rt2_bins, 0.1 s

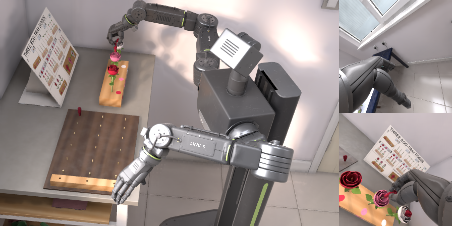R 326 -653 238, 0 0 -100, 93 -38 0, 6, tips 13 30 104, 20 46 105, 5 52 105, -9 35 47, -18 35 43. L 484 272 353, 0 0 -100, -94 -34 0, 81, tips 13 10 103, 18 -89 104, 3 -90 105, -11 -90 102, -24 -88 86. Base. Camera 726 1116 1402, -28 -71 -65, -95 29 10

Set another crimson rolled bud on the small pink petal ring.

0 128 128 125 128 128 128 255 128 128 128 128 128 128 128 128 128 128 128 128 128 128 128 128 128 128 128 128 128 0 128 128 128 128 128 128 128 128 128 128 128 128 128 128 128 128 128 128
